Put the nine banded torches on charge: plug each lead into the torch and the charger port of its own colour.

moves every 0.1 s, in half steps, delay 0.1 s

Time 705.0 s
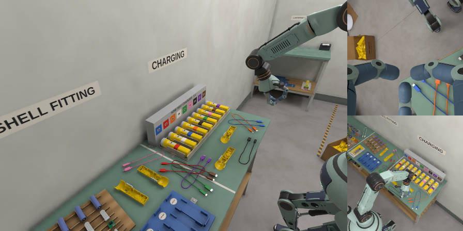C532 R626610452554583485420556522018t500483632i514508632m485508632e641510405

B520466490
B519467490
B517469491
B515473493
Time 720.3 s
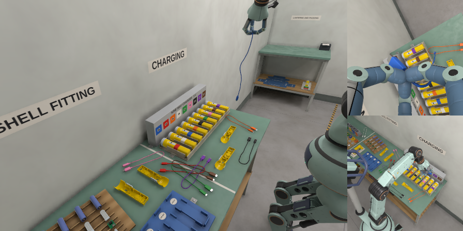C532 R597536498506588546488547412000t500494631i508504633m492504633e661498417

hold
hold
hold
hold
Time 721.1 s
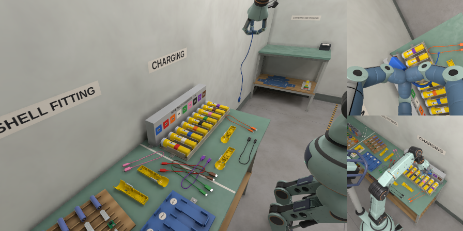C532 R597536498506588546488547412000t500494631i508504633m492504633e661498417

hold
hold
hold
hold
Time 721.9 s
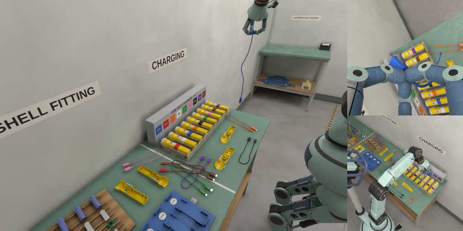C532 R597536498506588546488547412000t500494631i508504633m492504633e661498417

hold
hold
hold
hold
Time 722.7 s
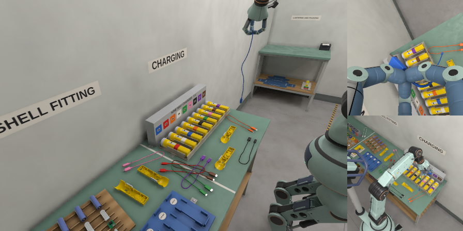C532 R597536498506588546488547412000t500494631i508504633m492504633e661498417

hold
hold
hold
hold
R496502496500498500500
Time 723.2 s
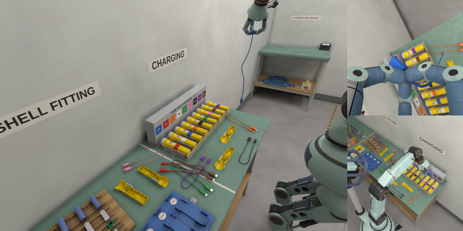C532 R597536498506588546488547412000t500494631i508504633m492504633e661498417

R493504489500496500500
R488506481498492500500
R483508472496486502500
R477510464494480501500
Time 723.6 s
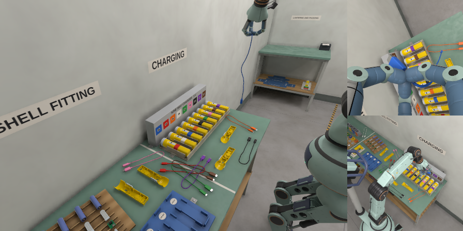C532 R595537495504589546492546411000t500494631i508504633m492504633e661498416

R472512457494476499500
R465516450494470499500
R460520440494466499500
R456520432494460499500i488494491m511494491
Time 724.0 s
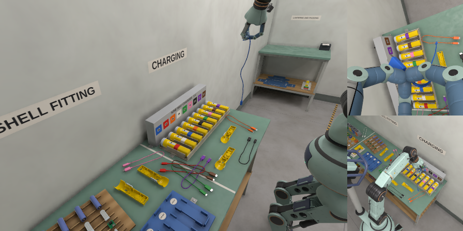C532 R588540484495591542511542410000t500494631i508504633m492504633e664497413

R451524423494454499500t500507495i487494490m512493490
R446526416494450499500t500508495i486493489m513493489
R442528414496448500500t500509494i485492488m514492488
R444526416498450500500
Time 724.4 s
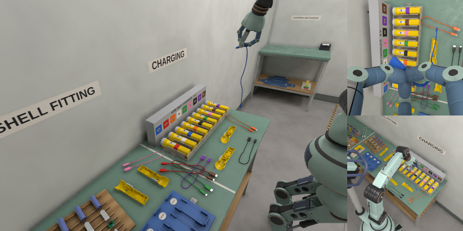C532 R577546466483592535542539418000t500494631i508504633m492504633e667496411

R447524421498454500500
R453522427498458502500
R458520436500462502500
R465518444500468502500
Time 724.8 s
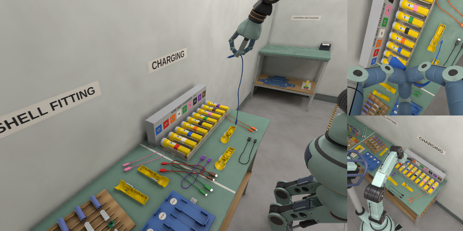C532 R565551449472592527567539437000t500494632i508504633m492504633e667496411

R470514453500474502500
R476512462500480502500t500507495i487493490m513493490
R481510470500484502500t500506496i489494491m511494492
R486506481500490502500
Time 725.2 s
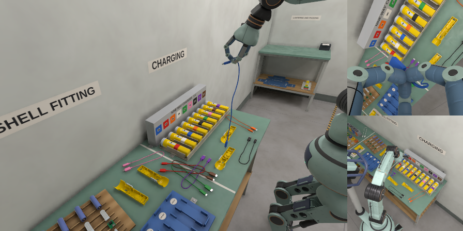C532 R558555438466592521578540452000t500494632i508504633m492504633e665497411

R491502487500494502500
R497500494
R500500498
R500500500
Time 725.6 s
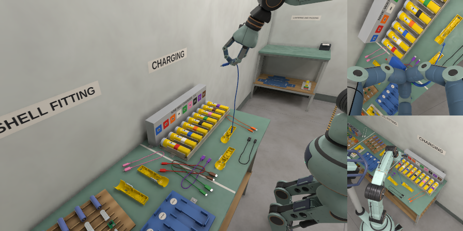C532 R557555437465591520579540454000t500494632i508504633m492504633e665497411

hold
hold
hold
hold
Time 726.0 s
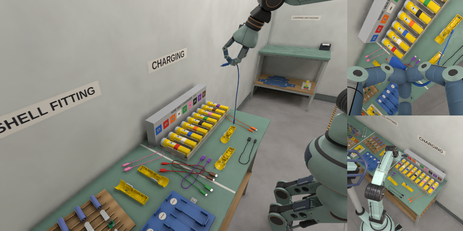C532 R557555437465591520579540454000t500494632i508504633m492504633e665497411

hold
hold
hold
hold
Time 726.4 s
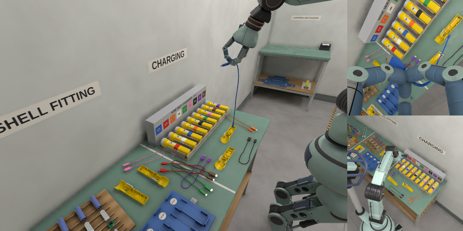C532 R557555437465591520579540454000t500494632i508504633m492504633e665497411

hold
hold
hold
hold
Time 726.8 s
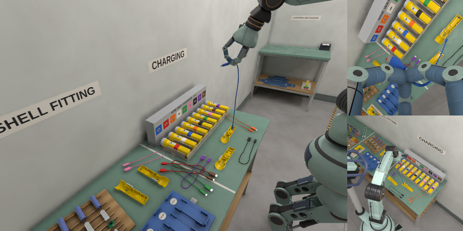C532 R557555437465591520579540454000t500494632i508504633m492504633e665497411

hold
hold
hold
hold
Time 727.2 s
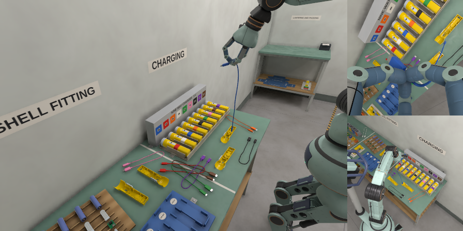C532 R557555437465591520579540454000t500494632i508504633m492504633e665497411

hold
hold
hold
hold
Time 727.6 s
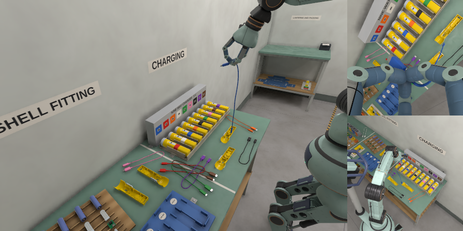C532 R557555437465591520579540454000t500494632i508504633m492504633e665497411

hold
hold
hold
hold
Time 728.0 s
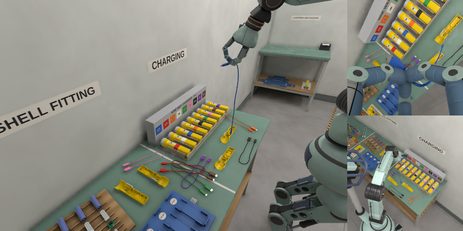C532 R557555437465591520579540454000t500494632i508504633m492504633e665497411

hold
hold
hold
hold
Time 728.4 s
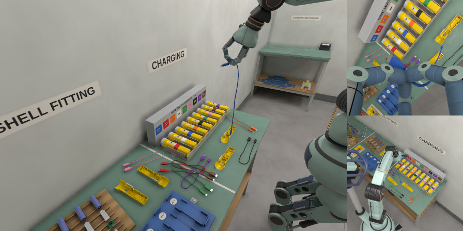C532 R557555437465591520579540454000t500494632i508504633m492504633e665497411

hold
hold
hold
hold
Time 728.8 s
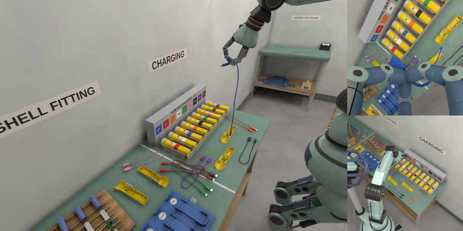C532 R557555437465591520579540454000t500494632i508504633m492504633e665497411

hold
hold
hold
hold
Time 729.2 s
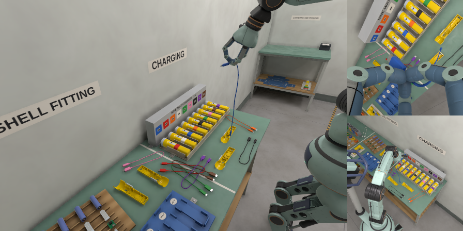C532 R557555437465591520579540454000t500494632i508504633m492504633e665497411

hold
hold
hold
hold
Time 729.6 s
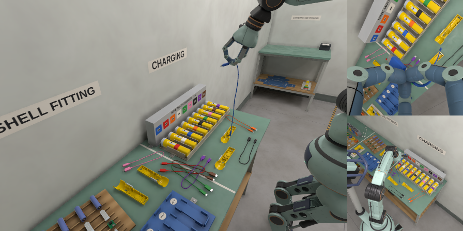C532 R557555437465591520579540454000t500494632i508504633m492504633e665497411

hold
hold
hold
hold
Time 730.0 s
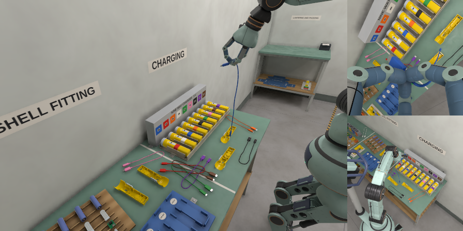C532 R557555437465591520579540454000t500494632i508504633m492504633e665497411

R498504500
R498506500
R498508498
R496514498
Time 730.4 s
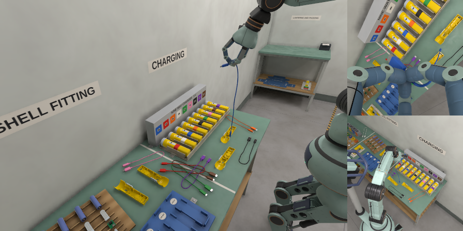C532 R557556437465591520579540454000t500494632i508504633m492504633e665497411

R492534499
R486556501500502502500
R482576500500502504500
R474592500502502504500
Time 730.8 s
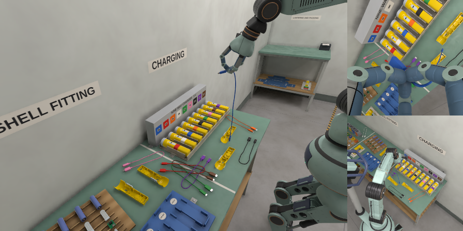C532 R554565436464591521578541453000t500494632i508504633m492504633e663497411

R460596496502504504500t500507495i487494490m512494490
R445598491501506506500t500508494i486493489m513493489
R433588490501506506500t500509494i485492488m514492488
R425582487501504506500
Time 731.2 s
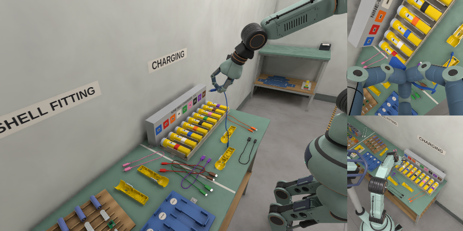C532 R543589435462590523575544450000t500494632i508504633m492504633e647502413

R421574484501504508500
R421570484501506508500i485492487
R421570484501506508500
R421570484501506508500
